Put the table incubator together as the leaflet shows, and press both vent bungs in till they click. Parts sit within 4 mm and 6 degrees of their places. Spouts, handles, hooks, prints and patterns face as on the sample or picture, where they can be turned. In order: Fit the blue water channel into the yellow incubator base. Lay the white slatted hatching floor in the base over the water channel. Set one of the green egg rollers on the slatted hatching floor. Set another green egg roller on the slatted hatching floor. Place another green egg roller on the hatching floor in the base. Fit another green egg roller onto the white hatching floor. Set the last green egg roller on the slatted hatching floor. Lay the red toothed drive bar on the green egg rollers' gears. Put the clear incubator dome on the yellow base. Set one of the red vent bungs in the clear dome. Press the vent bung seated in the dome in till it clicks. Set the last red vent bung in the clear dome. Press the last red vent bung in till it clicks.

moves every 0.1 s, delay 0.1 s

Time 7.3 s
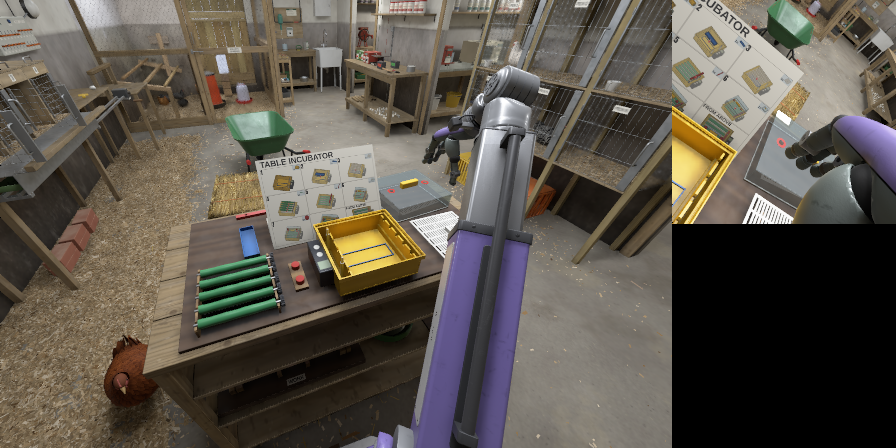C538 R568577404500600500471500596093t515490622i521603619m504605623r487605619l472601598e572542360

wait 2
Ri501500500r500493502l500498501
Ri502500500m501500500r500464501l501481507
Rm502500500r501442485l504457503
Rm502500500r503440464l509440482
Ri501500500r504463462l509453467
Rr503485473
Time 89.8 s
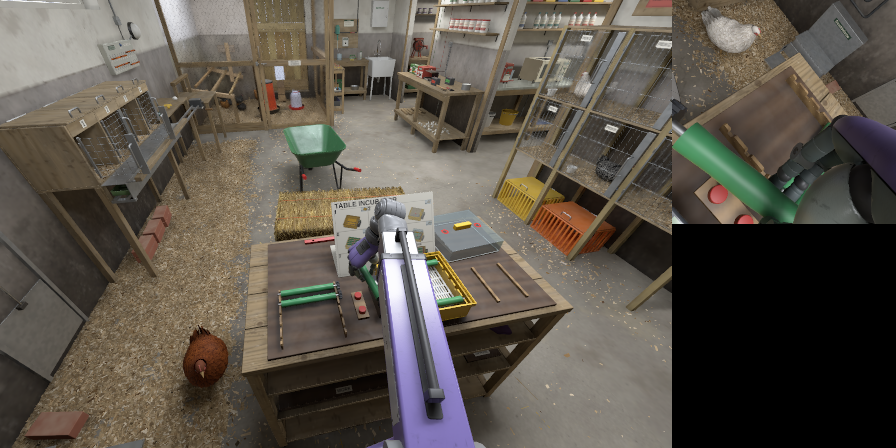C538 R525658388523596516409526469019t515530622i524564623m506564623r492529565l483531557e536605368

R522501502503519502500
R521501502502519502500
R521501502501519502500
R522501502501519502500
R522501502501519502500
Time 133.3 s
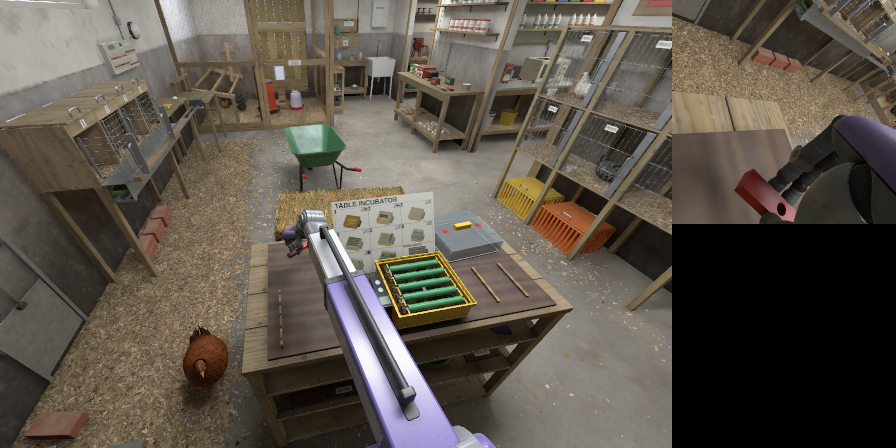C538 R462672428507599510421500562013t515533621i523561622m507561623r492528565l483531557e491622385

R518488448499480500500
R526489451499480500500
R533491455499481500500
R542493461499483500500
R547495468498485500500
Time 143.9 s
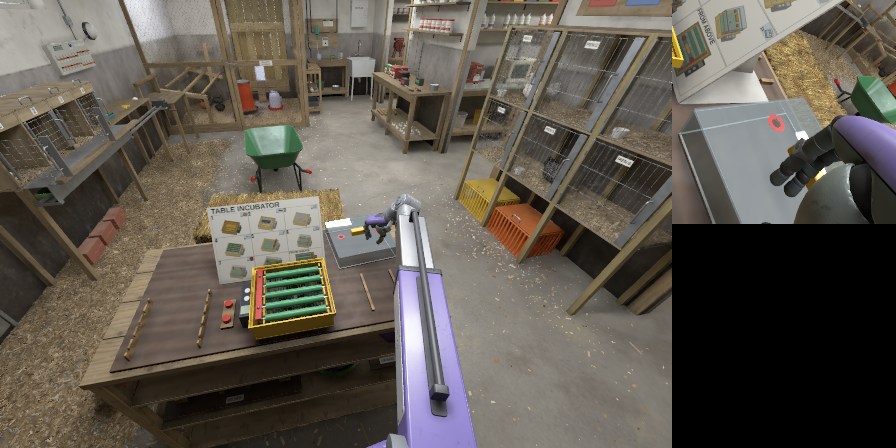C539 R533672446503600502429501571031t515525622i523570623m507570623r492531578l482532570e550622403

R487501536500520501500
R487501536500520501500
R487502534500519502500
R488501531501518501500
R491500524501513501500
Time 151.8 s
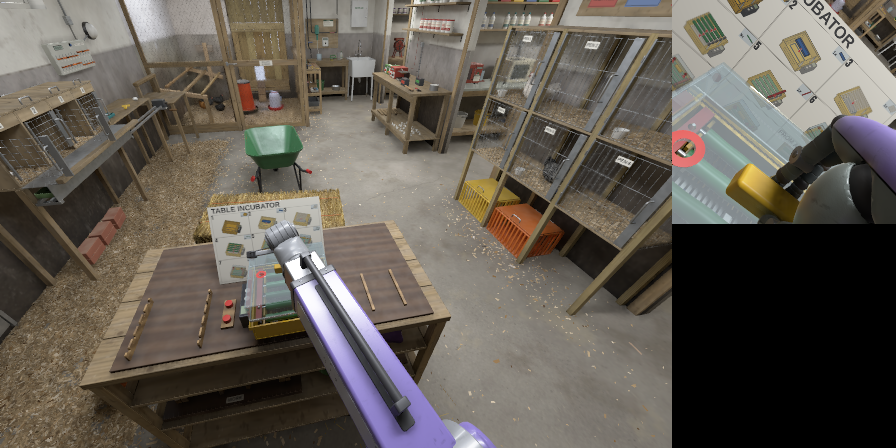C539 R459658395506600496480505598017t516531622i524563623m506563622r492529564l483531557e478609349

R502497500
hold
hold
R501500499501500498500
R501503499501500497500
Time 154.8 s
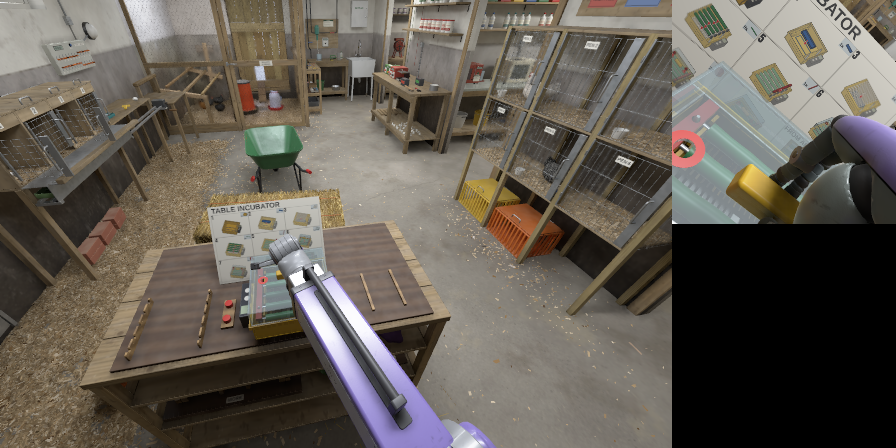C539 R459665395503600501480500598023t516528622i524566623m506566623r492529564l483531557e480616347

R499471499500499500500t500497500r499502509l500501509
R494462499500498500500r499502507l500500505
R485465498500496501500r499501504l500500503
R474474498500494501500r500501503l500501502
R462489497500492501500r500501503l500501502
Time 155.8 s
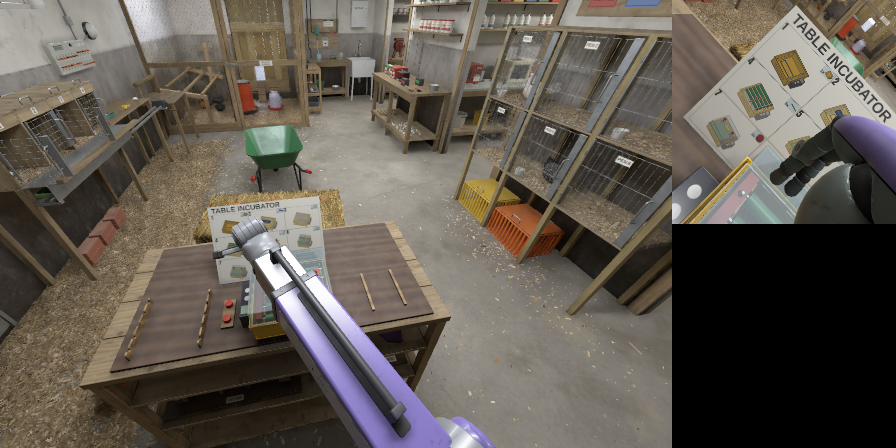C539 R432653392502600501461500592033t515523622i524572623m506571623r491531578l482532570e461606349

R459531496499490502500
R462534496499491502500
R466538496500493501500
R471542497500494501500
R480544497500495501500
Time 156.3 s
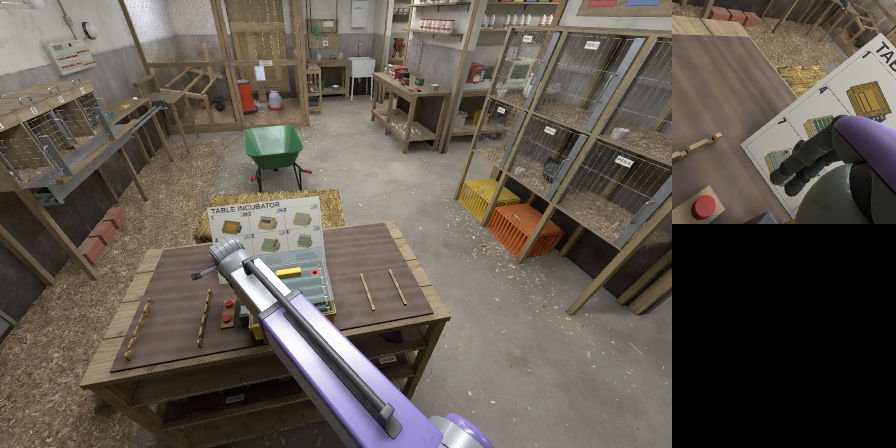C539 R410670390501600500447501585033t515523622i524572623m506571623r492532578l482532570e445620351

R488543498500497501500
R494533499
R498521499
R501510499
hold
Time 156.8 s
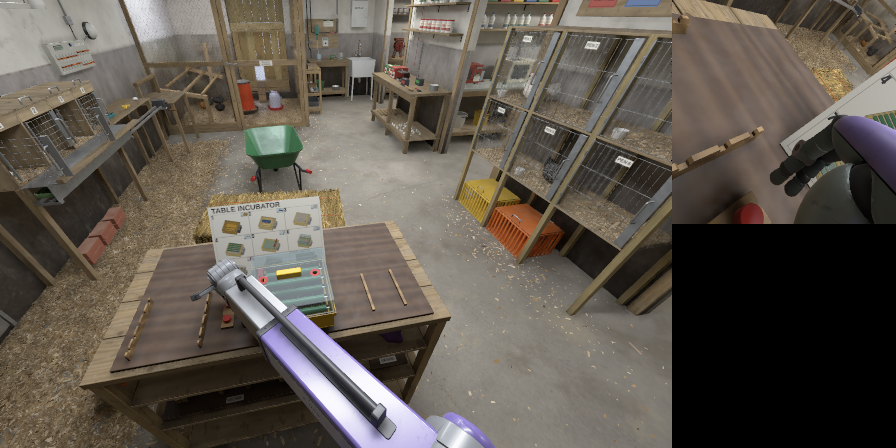C539 R403689390500600500443500582033t515523622i524572623m506571623r492532578l482532570e440636352

hold
hold
R500503500m500501500
R500509501
R500516501
R501520500
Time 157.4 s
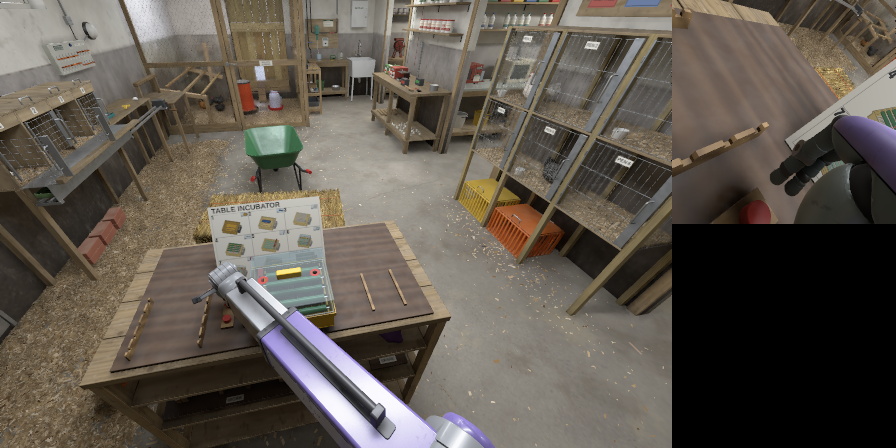C539 R402693390500600500443500582034t515523622i524572623m506572623r492532578l482532570e439639352

R501517500
R501512500
hold
R501500499
hold
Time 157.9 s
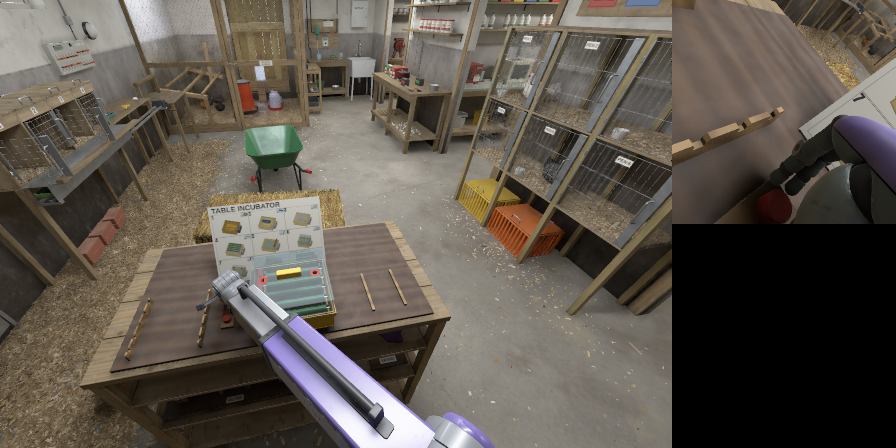C539 R402700390500600500443500582034t515523622i524572623m506572623r492532578l482532570e439646352

hold
R501499500
hold
hold
R500499500
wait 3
Rt500504500i500494500m500497500
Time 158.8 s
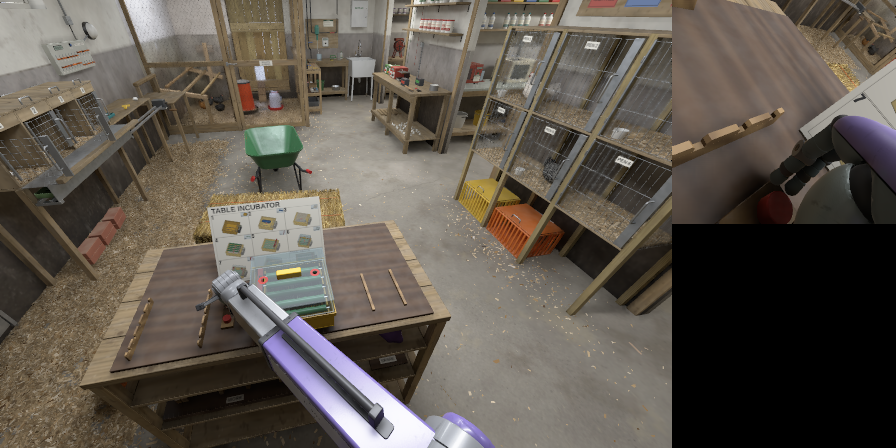C539 R402701390500600500443500582034t515523622i524572623m506572623r492532578l482532570e439646352

Rt500505500i500492500m500495500
Rt500505500i500491499
Rt500504500i500492499m500495500
Rt500504500m500495500
Rt500499500i500501500m500495500
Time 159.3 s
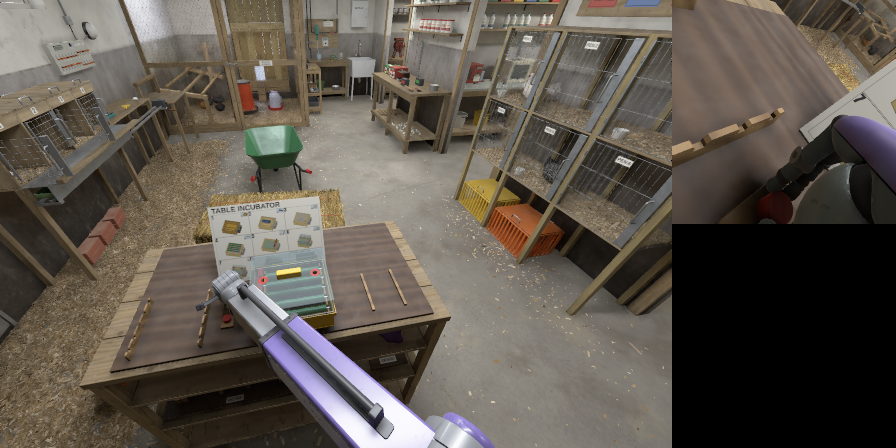C539 R402700390500600500443500582022t515528622i524563623m506567623r492532578l482532570e439646352

Rt500501500i500499500m499500500
Rt501508498i499496499m500498499r500499498l501500500
Rt501514496i499493499m500496498r500499496l501499496
Rt501512496i499495499l502499496
R501495500t501512496i499494498m500495498r500499496l502499496
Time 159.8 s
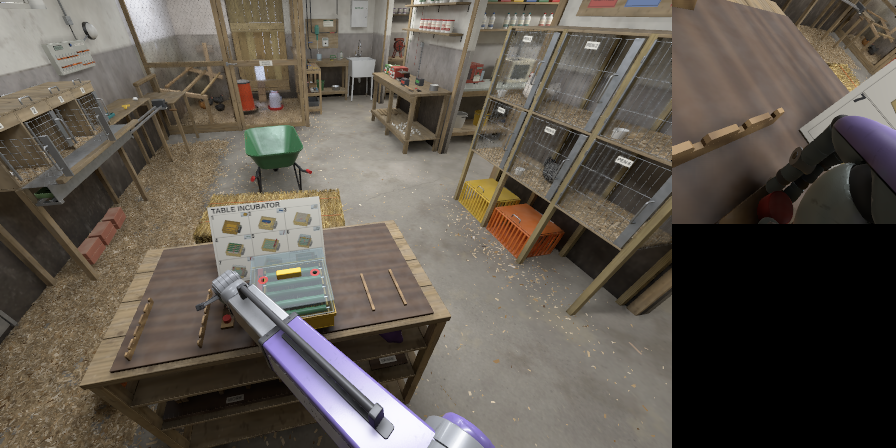C539 R402700390500600500443500582019t515529622i524562623m506564623r492531576l482532568e439646352

R501488500i499493499m500494498r500499496l501499496
R502475500r500499496l501499496
R503462499500499501500t501512496r500499496l501499496
R504452499r500499496l501500497
R507447499t501513496r500499496l500500497
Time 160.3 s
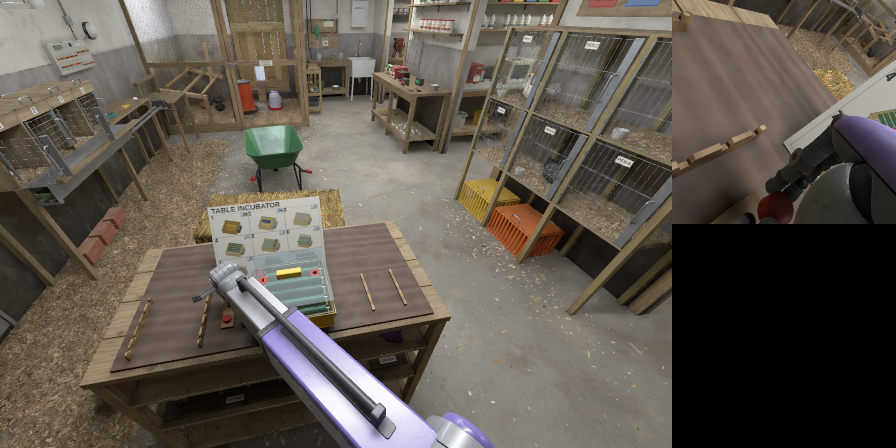C539 R402689390499600500442500581018t515529622i524561623m507564623r492529571l484530561e440638352

R511445500t502515495i498493498m499493497r500499496
R516446500500499500500t502516495i498492498m499492497r500499496l500501498
R524450500500498500500r500500496
R534457500500497500500l500501499
R544467500500496500500i499491498r500500497
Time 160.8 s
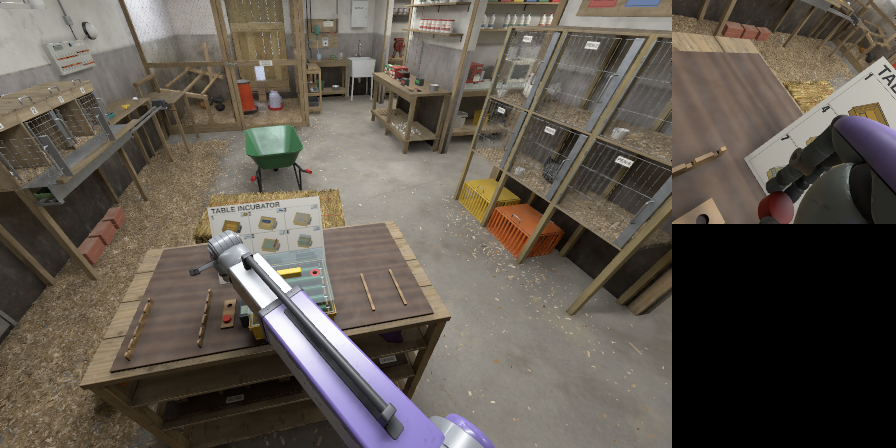C539 R411661390499600500440499580018t515530622i524561623m506564623r492528566l483531557e446615352

R552480501500495500500
R551494501500495499500
R546506500500496499500
R534513500500497500500
R520515500
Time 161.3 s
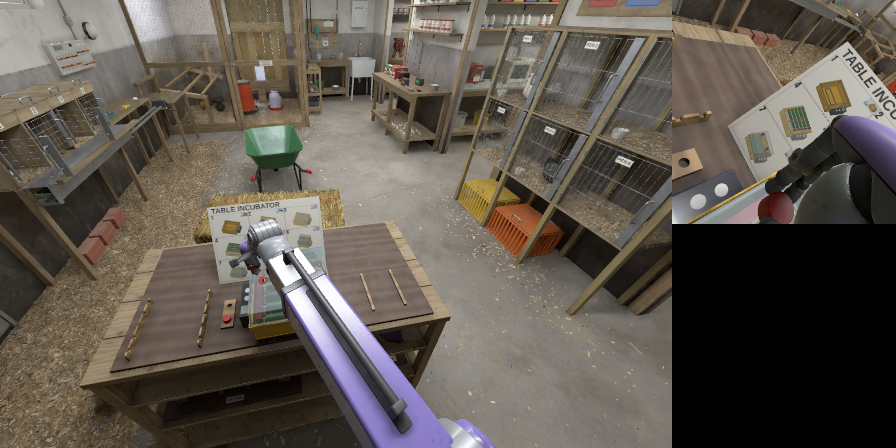C539 R435657390499600500434499575018t515529622i524560622m506564623r492528564l483531557e469609351

R508512500
hold
R501501500
hold
hold
R500501499498500500500
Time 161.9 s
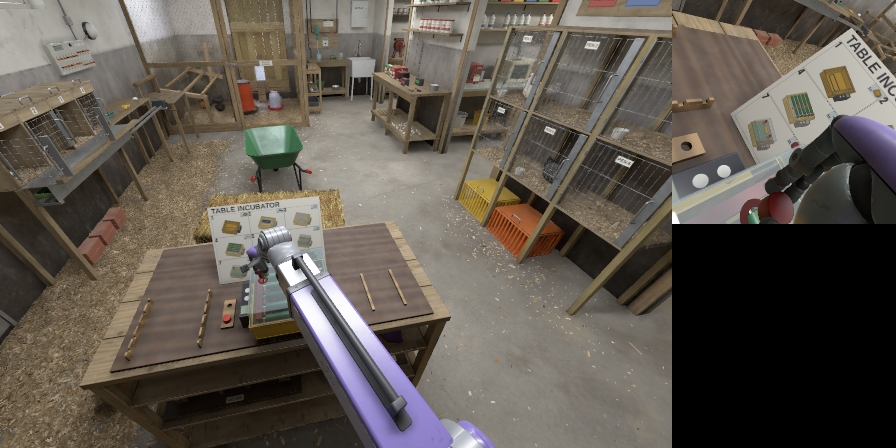C539 R438661391499600500434499575018t515529622i524560622m506564623r492528564l483531557e473613351

R499504499497500500500
R500507499
R501508499
R501507499
R501506500
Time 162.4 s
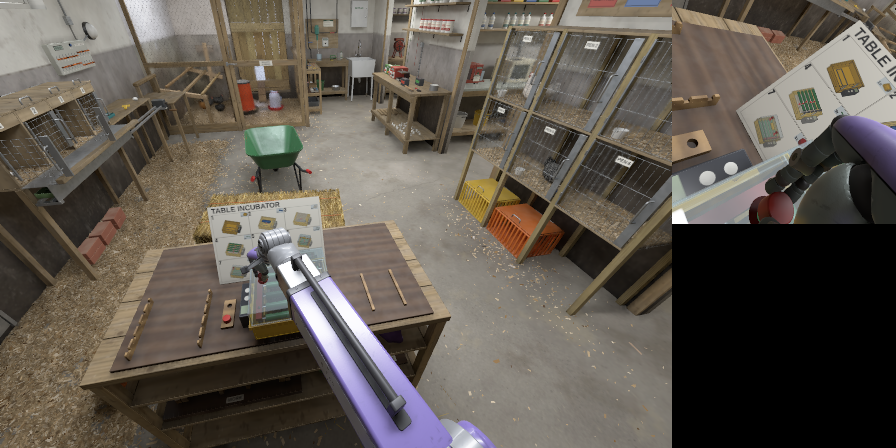C539 R437664390500600498434502575018t515529622i524560622m506564623r492528564l483531557e473615352

R501504500
hold
hold
R501498499t502513496i498494499m500495498
Rt500504499i499498499m500498499
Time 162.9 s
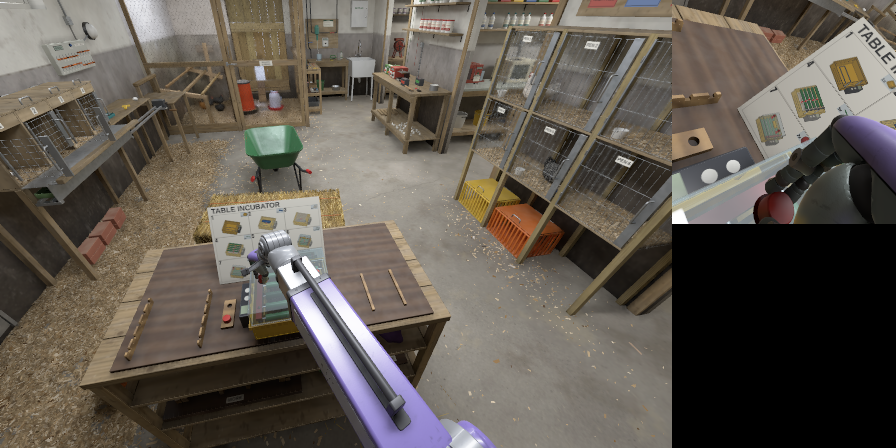C539 R437666390499600498434501575018t515529622i524560622m506564622r492528564l483531557e473616352

R502498500t500499500i501500500m500501500r500500501
Ri501501500r500500501
Ri500501500m500501500r500500499
R501498499t500499500i499501500m500501500r500500499
R501493500t500497500i500503501m500503500
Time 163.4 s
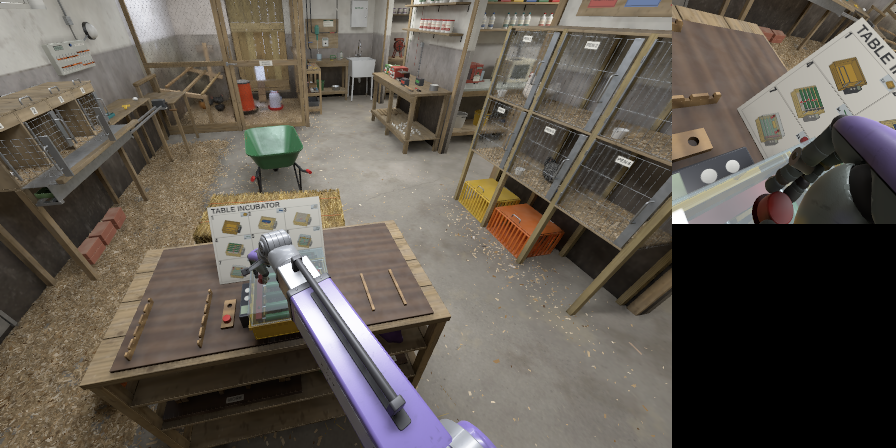C539 R437665390499600498434501575022t515527622i524562623m506565623r492528565l483531557e473616352

R500489501t500493500i500510500m500506500r500500503l500500503
R498489504t500495500i500509500r500500505l500500504
R495492508501500499500t500499500r499502508l500500509
R494495510502500499500r499502507l500500505
R494499510r499501504l500500506
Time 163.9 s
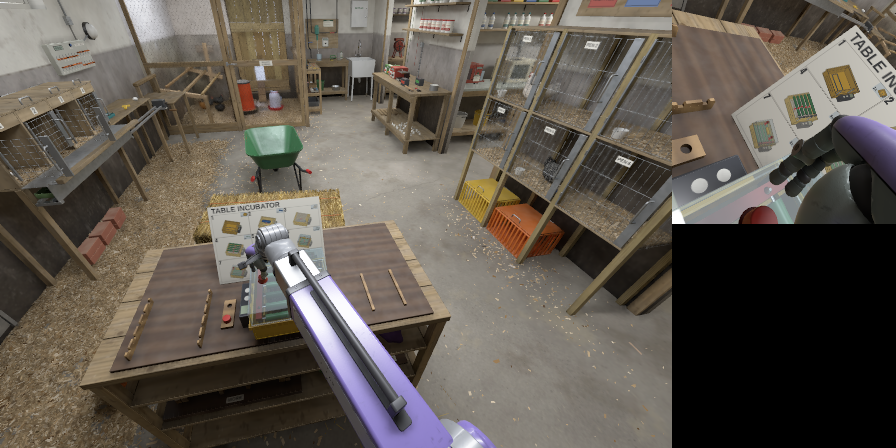C539 R436661393500600498434501575034t515522622i524571623m506571623r492529572l483531563e471613354

R497500506r500501503l500500504
Rr500501503l500500504
hold
Rm501500500r500501501l500501502
R501499500
hold
R501500500l500501502
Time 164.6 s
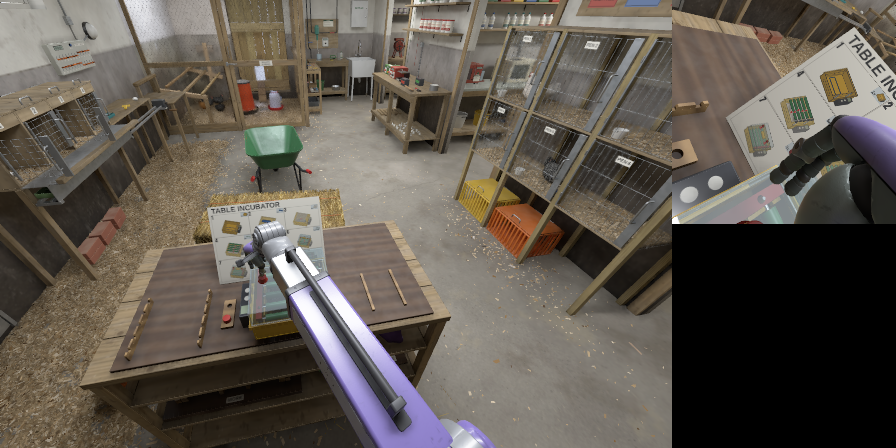C539 R434661395500600499434501575034t515523622i524572623m507571623r492531578l482531569e469613356

R501502499
R501504499
R501505500501500500500
R501506500
R501508501
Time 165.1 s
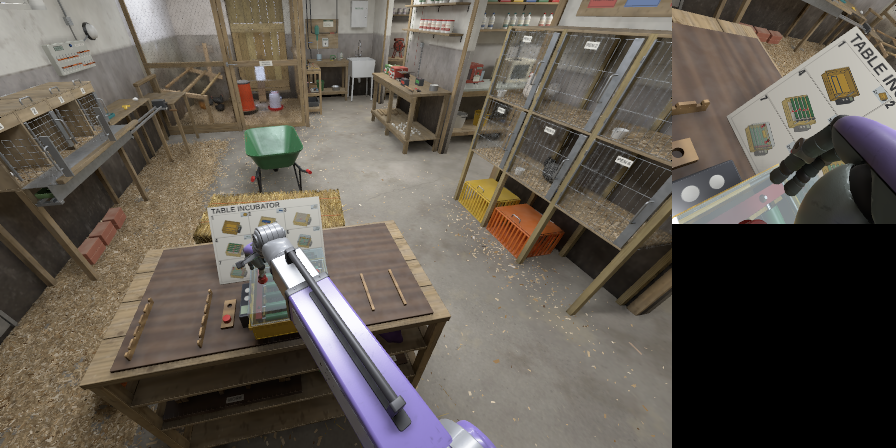C539 R434663395501600500434501575033t515523622i524572623m507571623r492532578l482532570e469614356

R501511501
R501513501t500500501
R500514501501500501500
R500516502
R500501502500500500500
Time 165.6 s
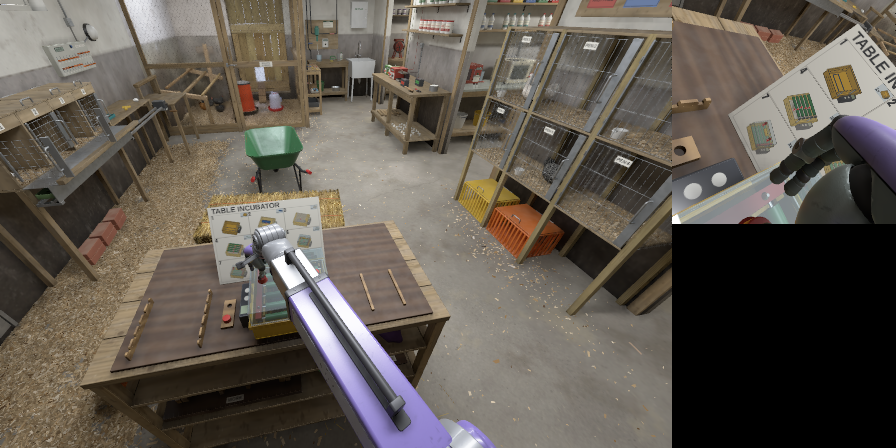C538 R434663395501600499434501575032t515524620i524572623m507571623r492532578l482532570e468615357

Rt501499503
Rt500498502
hold
hold
R501503500501500501500
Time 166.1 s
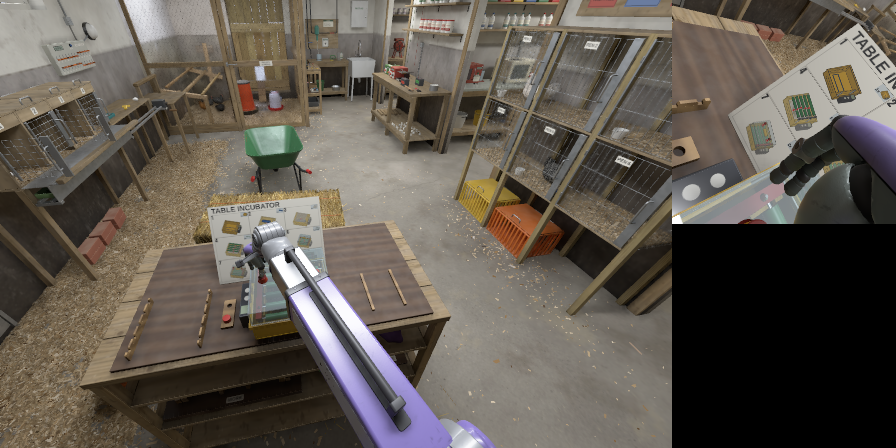C538 R434663395501600499434502575033t515524622i524572623m507571623r492532578l482532570e468614357

R502502500m500501500
R502497500502500501500
R501491500t501498501
R499485498t500499500
R495484495t500500499
R485492488500501501500
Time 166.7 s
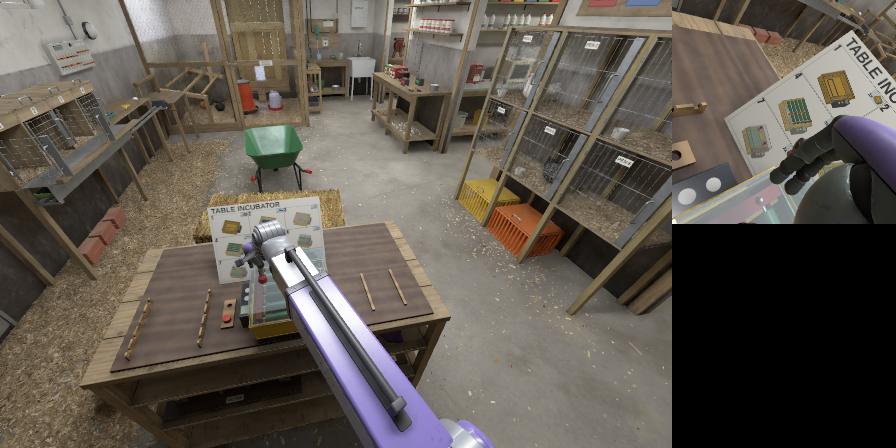C539 R434659395500600500434500575035t515522623i524572623m507572623r492532578l482532570e469611355

R475501482
R468509477500502500500
R464515474501502500500
R464522475501502501500
R467528477
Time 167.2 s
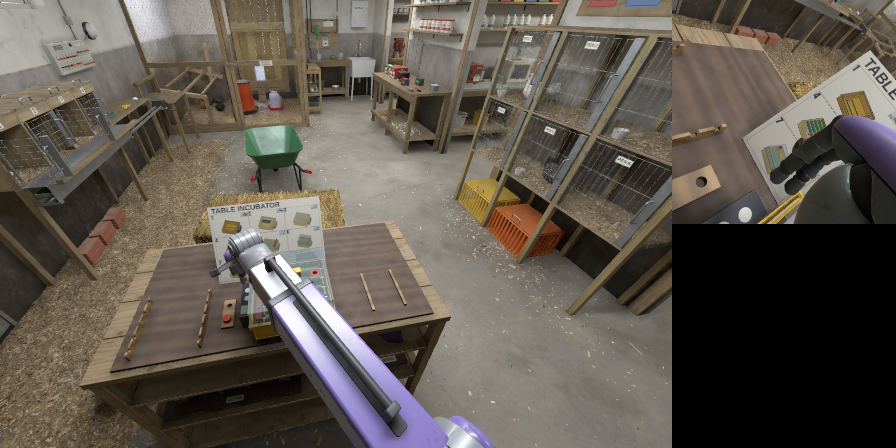C539 R420661385500600501436499577034t515523622i524572623m507572623r492532578l482532570e457613347

R474535481500501501500
R480541485500501501500
R487542491500501501500
R492539495
R497530497
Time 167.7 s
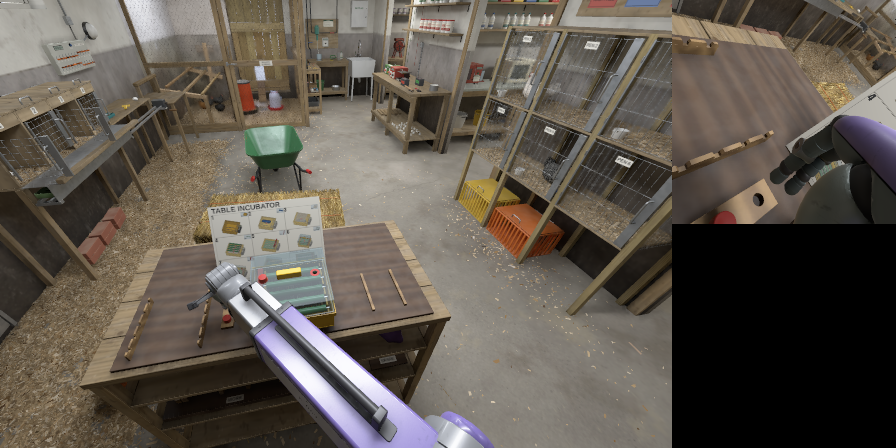C539 R407681377499600501438498578034t515523622i524572623m507572623r492532578l482532570e446629340

R500519499
R501509500
hold
hold
hold
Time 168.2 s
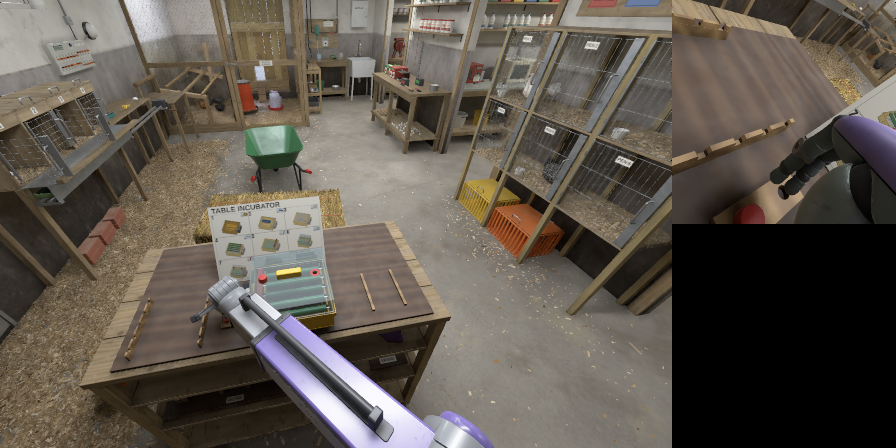C539 R405691376499600501438498578034t515523622i524572623m507572623r492532578l482532570e445638339

R501503499
R500509498499500499500
R500516498
R501520499
R501518499
R501512500
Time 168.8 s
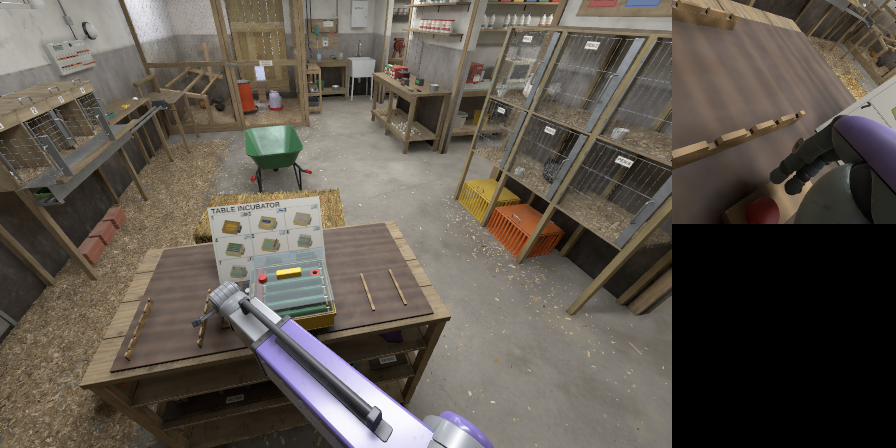C539 R405697375500600500438500578034t515523622i524572623m507572623r492532578l482532570e444643339

R501505500
hold
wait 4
R500499499
hold
hold
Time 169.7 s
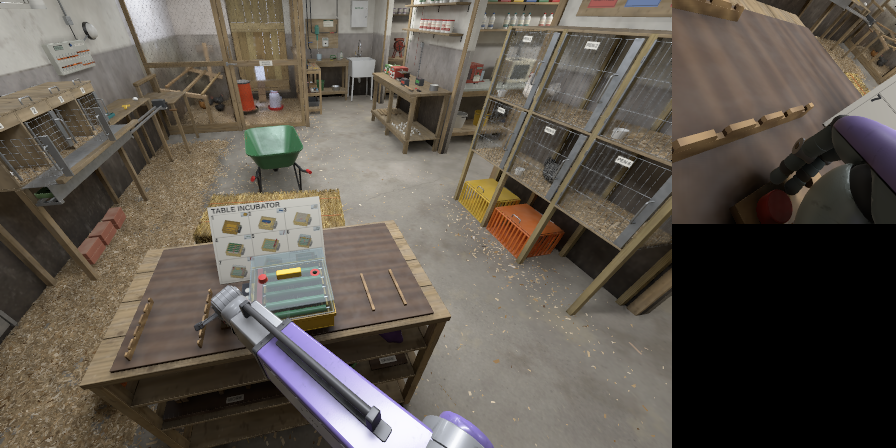C539 R405700375500600500438500578034t515523622i524572623m507572623r492532578l482532570e444645339

hold
Rt500504500i500497500m500497500
Rt500505500i500496500m500495500
Rt500505500i500495500
Rt500504500i500495500m500495500
Rt500504500i500495500m500495500
Rt500504500i500495500m500495500
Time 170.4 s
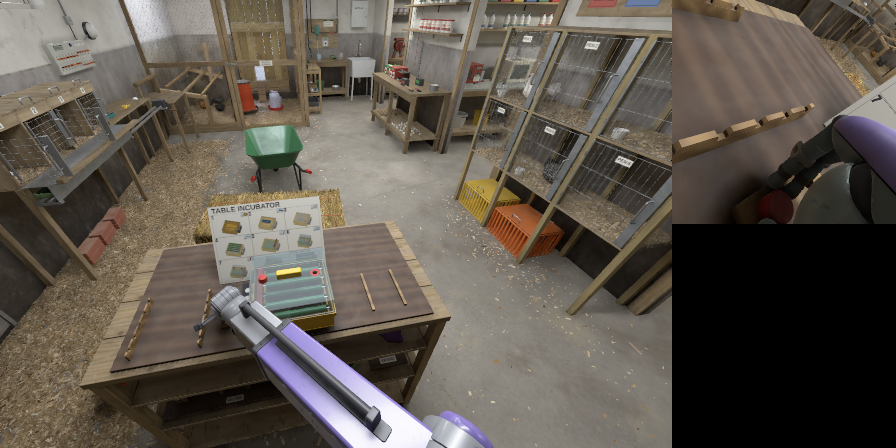C539 R405700375500600500438500578024t515528622i524566623m507567623r492532578l482532570e444645339

Rt500499500i500495499m499500500
Ri500495499
Rt500505499i499500500m500497499
Rt501513497i499499500m500494498r500499497l501500498
Ri499498499r500499496l501499496
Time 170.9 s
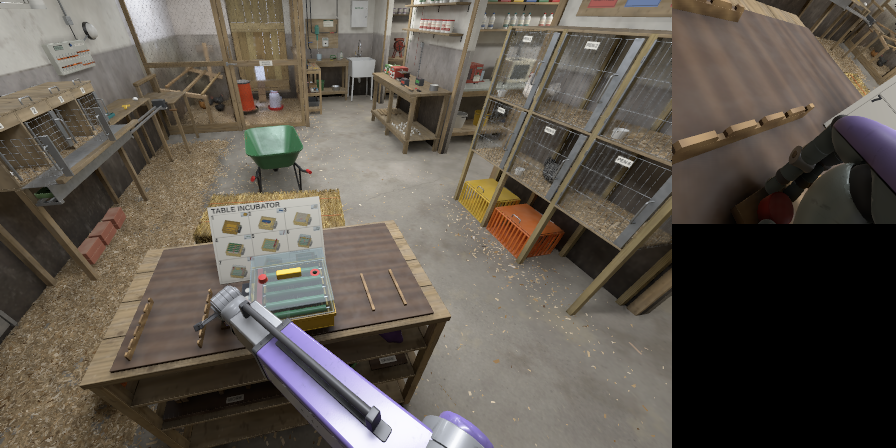C539 R405700375500600500438500578021t515527622i524561622m506566623r492532578l482532570e444645339

Rt501512496i499495499m500493498r500499496l502499496
R501495500i499494499r500499496l502499496
R501488500t500512496m500492497r500499496l502500496
R502476500m499491497r500499496l501499496
R503462500r500499496l501499496
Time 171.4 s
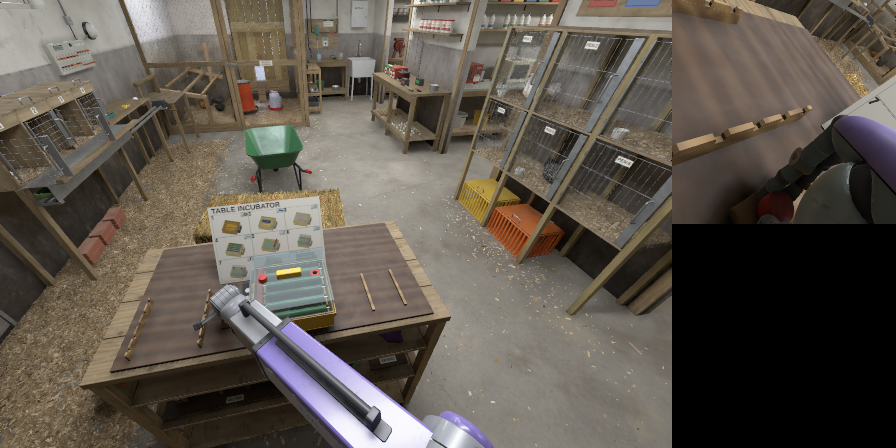C539 R405698375500600500438500578018t516531622i524562623m507565623r492530573l484531564e444644339

R506452501r500499496l500500497
R510447503t501513496m500492497r500499496l500500498
R517449505500499500500t501514495i499495499m500491497r500499496l500500498
R523450507499498500500t501516494i499494498m500490496r500499496l500501498
R529454508500497500500t501517494i499493498r500500496
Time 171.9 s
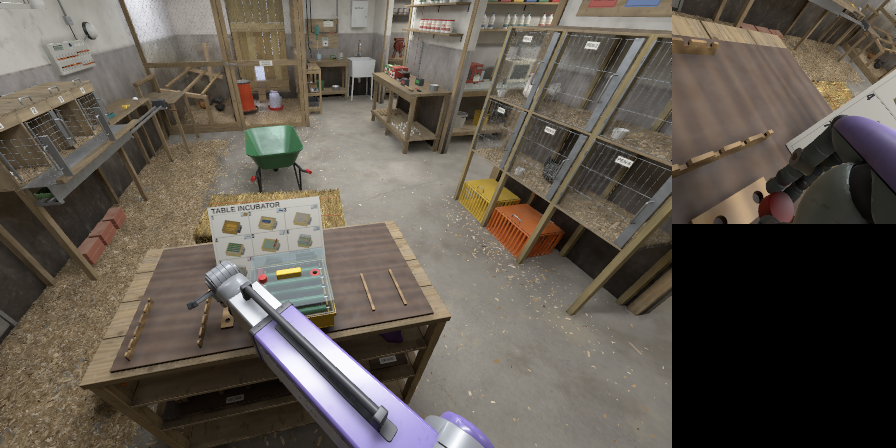C539 R409675376500600501437499578018t515530622i524561623m506564623r492529568l483530559e448624340

R535458510500497500500t501516494l500501499
R540463512500497500500r500500497
R544469514500496500500
R548474514500496500500
R549479514499496499500
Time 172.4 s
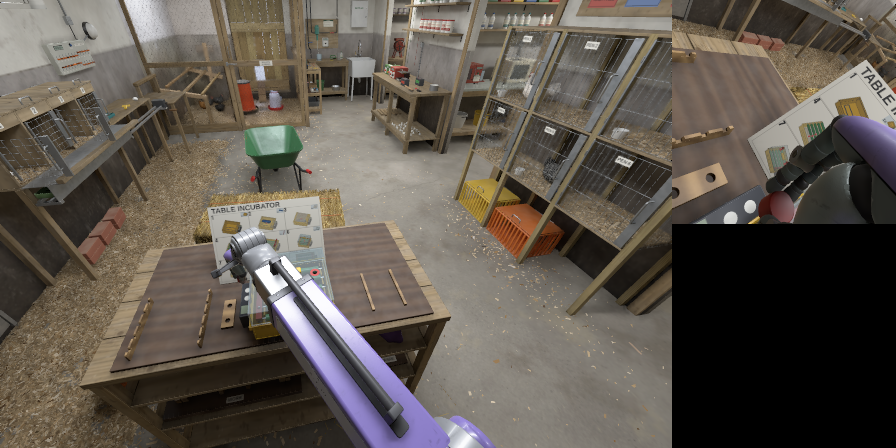C539 R427654382499600500433499574017t516531622i524561622m506564623r492528564l483531556e465607345

R550483515500496499500
R552486516500496500500
R554490516500496500500
R553494516500495499500
R553501516500495499500
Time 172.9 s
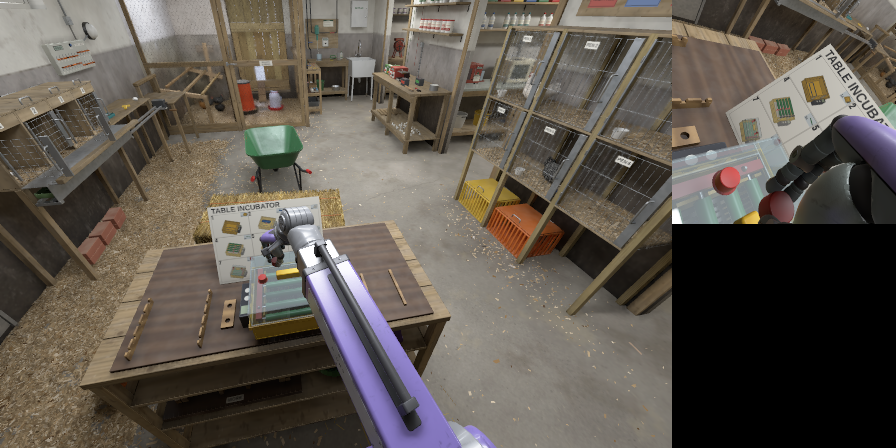C539 R451646390499600500428500569017t516531622i524561622m506564623r492528564l483531556e488601352

R550509515500496500500
R544519513500497500500
R532529509500498499500
R519531505500499499500
R510525502
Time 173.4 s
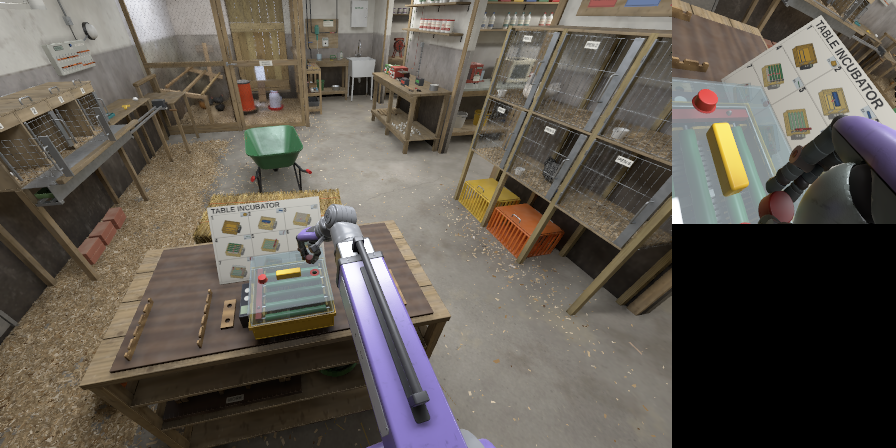C539 R476651398499600500423499563017t516531622i524561622m506564623r492528564l483531556e507607359

R503515500
R501506500
hold
hold
hold
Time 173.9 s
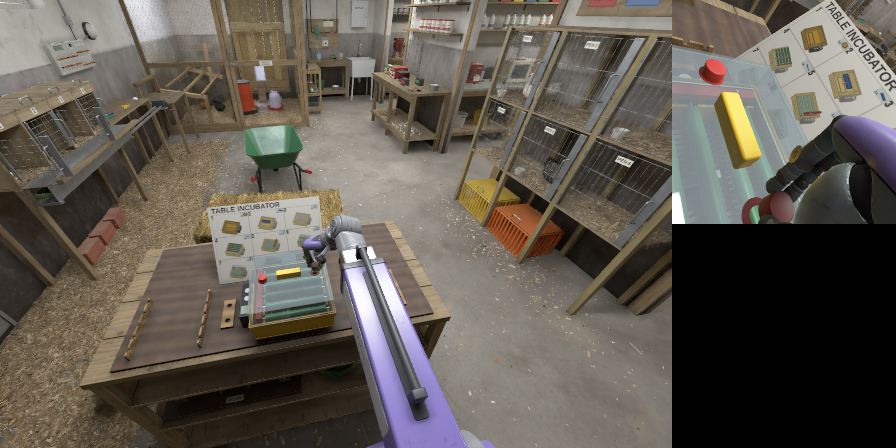C539 R480661399500600500422500563017t516531622i524561622m506564623r492528564l483531556e509613360

R500503499500499500500
R499507498
R499509499500499500500
R500508499
R501506500
R501505500i499494499m500489495r499501499
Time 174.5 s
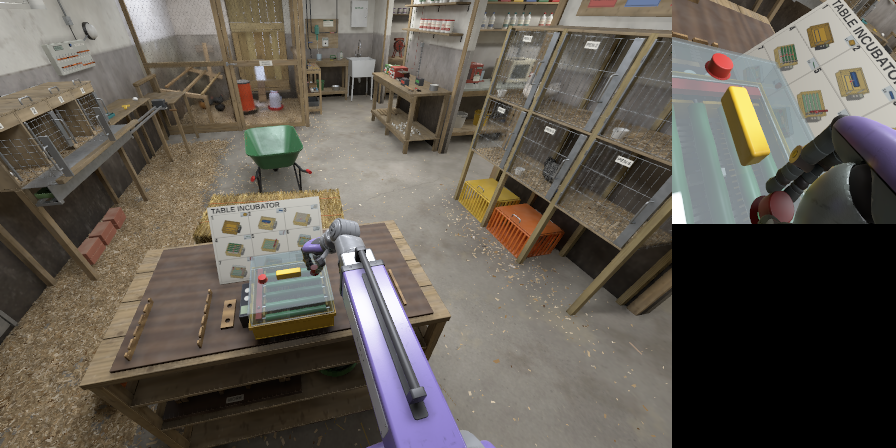C539 R479664398500600500421500562017t516531622i524561622m506564623r492528564l483531556e509615360

R501503500
R501501499
hold
hold
R501499500t500512496i499496499m499492497r500500499
